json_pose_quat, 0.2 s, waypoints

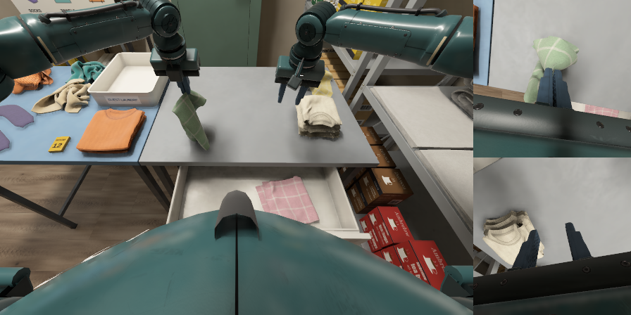R 587 -156 1001, 20 1 -98, 15 99 4, 41. L 611 151 1018, 28 1 -96, 0 -100 -1, 2. Base. Head 0 53. Camera 104 0 1348, 61 0 -79, 0 -100 0
{"right": {"position": [0.587, -0.156, 1.001], "rotation": [0.102, 0.079, 0.992, 0.011], "gripper": 0.041}, "left": {"position": [0.611, 0.151, 1.018], "rotation": [0.004, -0.990, 0.002, -0.139], "gripper": 0.002}, "base": [0.000, 0.000, 0.000], "head": [0.000, 0.919]}

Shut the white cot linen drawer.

{"right": {"position": [0.587, -0.155, 1.002]}, "left": {"position": [0.599, 0.149, 1.028], "rotation": [0.002, -0.991, -0.001, -0.137], "gripper": 0.000}}
